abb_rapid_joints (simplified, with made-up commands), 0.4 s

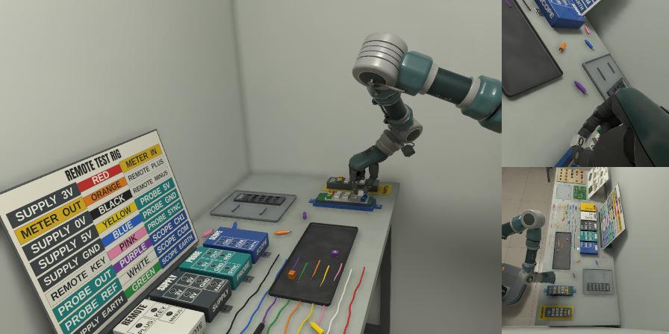R joints 135 51 85 127 124 76 32, 25 -581 81, -6 -17 -98, 63 -77 10, 3, tips 15 34 124, 16 58 125, 7 45 63, -10 43 56, -22 42 51. Torso joints 630. Base. Camera 1067 -65 561, -70 -64 -32, -65 76 -10
MoveAbsJ [135.0,50.5,84.5,127.2,124.2,76.0,31.9], v10, fine, tool0;
g_MoveTo 3.1;
Set_thumb [15.0,33.5,124.0];
Set_index [15.8,58.3,125.3];
Set_middle [6.7,45.0,62.5];
Set_ring [-10.0,43.2,55.8];
Set_little [-21.7,41.5,51.0];
Set_torso [630.0];
Set_base [0.0,0.0,0.0];

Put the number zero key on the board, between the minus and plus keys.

MoveAbsJ [135.6,53.9,87.4,128.0,142.2,65.0,36.8], v200, fine, tool0;
g_MoveTo 0.0;
Set_thumb [16.2,46.4,119.6];
Set_index [17.9,45.9,120.7];
Set_middle [6.6,45.2,63.2];
Set_ring [-10.3,42.7,55.9];
Set_little [-21.0,40.7,51.8];
Set_base [0.0,-0.1,0.0];
